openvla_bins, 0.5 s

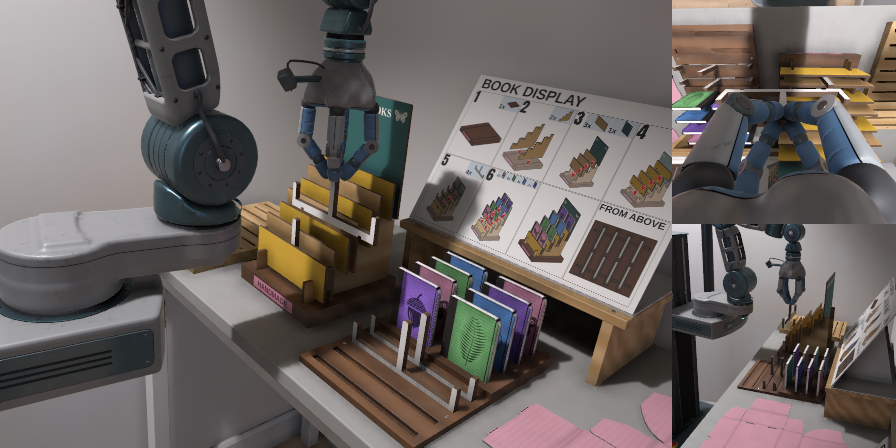R -1 -83 863, -7 93 36, 10 -35 93, 6, tips 0 -13 156, 12 0 156, 0 12 157, -14 0 157. Base. Camera 492, 8 -93 -36

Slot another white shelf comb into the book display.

108 108 187 129 130 128 0 128 128 128 128 128 128 128 128 128 128 128 128 128 128 128
